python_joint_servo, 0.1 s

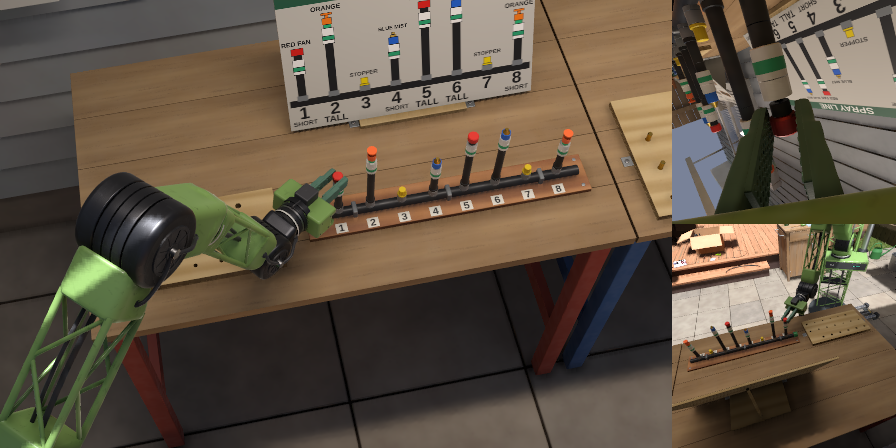R joints 14 50 106 7 -54 -3, 1049 -265 148, 92 -32 -21, 33 95 -1, 19. Torso joints 641. Base. Camera 92 -615 1736, 47 18 -87, 33 -94 -1
arm.servo_j([0.240, 0.881, 1.848, 0.114, -0.950, -0.052])
arm.gripper.move(0.019)
torso.move(0.641)
base.move(0.000, 0.000, 0.000)

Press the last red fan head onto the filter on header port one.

arm.servo_j([0.241, 0.892, 1.845, 0.113, -0.946, -0.052])
arm.gripper.move(0.000)
